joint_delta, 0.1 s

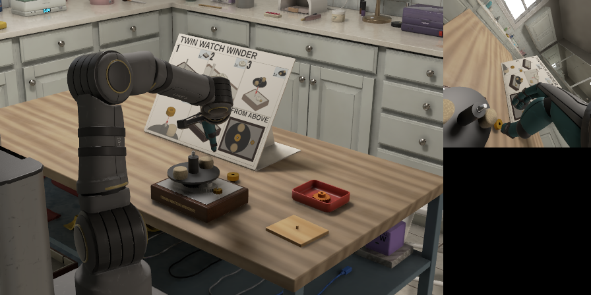R joints 109 -18 115 108 77 39 -92, 520 198 138, 27 11 -96, 61 75 26, 37, tips 13 14 105, 20 64 106, 6 64 105. Torso joints 475. Base. Camera -614 -857 732, 69 62 -37, 67 -74 0

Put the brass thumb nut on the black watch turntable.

R701282583266535700534501t500500500i500500500 T499 B500500500
